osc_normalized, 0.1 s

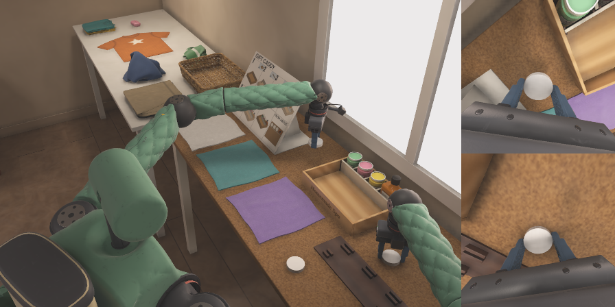R 676 -430 16, 0 0 -100, 42 -91 0, 54. L 952 10 106, 0 0 -100, -93 -37 0, 54. Base. Camera -282 -662 1057, 60 54 -59, 65 -76 -4

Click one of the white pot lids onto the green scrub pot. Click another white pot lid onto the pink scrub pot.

[0.000, -0.004, -0.004, 0.000, 0.000, 0.000, 0.20, 0.020, -0.104, 0.021, 0.000, 0.000, 0.000, 0.20, 0.000, 0.000, 0.000]
